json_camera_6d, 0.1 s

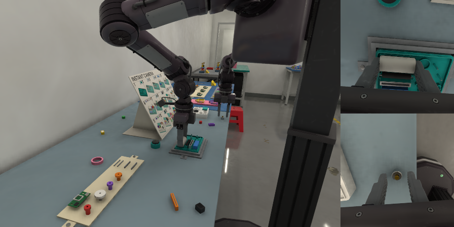R 297 5 1188, -2 95 31, 96 11 -27, 34. L 47 104 832, -2 95 31, 30 -29 91, 56. Base. Camera 391, 3 -95 -31
{"right": {"position": [0.297, 0.005, 1.188], "rotation": [0.293, -0.287, 0.912, 0.956, 0.110, -0.273], "gripper": 0.034}, "left": {"position": [0.047, 0.104, 0.832], "rotation": [-0.954, -0.114, 0.279, 0.300, -0.287, 0.910], "gripper": 0.056}, "base": [0.000, 0.000, 0.000]}

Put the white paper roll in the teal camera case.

{"right": {"position": [0.296, 0.015, 1.191], "rotation": [0.294, -0.287, 0.912, 0.956, 0.113, -0.272], "gripper": 0.034}, "left": {"position": [0.047, 0.105, 0.832], "rotation": [-0.954, -0.114, 0.278, 0.300, -0.285, 0.910], "gripper": 0.053}, "base": [0.000, 0.000, 0.000]}
